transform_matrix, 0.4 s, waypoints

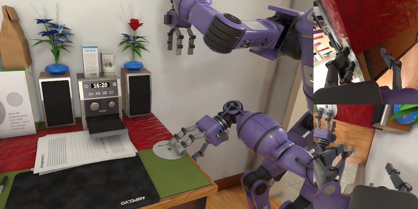R 453 -367 291, 0 0 -100, 0 -100 0, 128. L 543 -89 -29, 83 1 -56, -56 0 -83, 91. Camera 894 488 423, -36 -86 -37, -93 37 3
right matrix: 1.000 0.000 0.000 0.453 0.000 -1.000 0.000 -0.367 0.000 0.000 -1.000 0.291; gripper: 0.128
left matrix: 0.013 -0.560 0.828 0.543 -1.000 -0.004 0.013 -0.089 -0.004 -0.828 -0.560 -0.029; gripper: 0.091

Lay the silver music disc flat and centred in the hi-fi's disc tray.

left matrix: 0.011 -0.565 0.825 0.519 -1.000 -0.001 0.012 -0.090 -0.006 -0.825 -0.564 -0.033
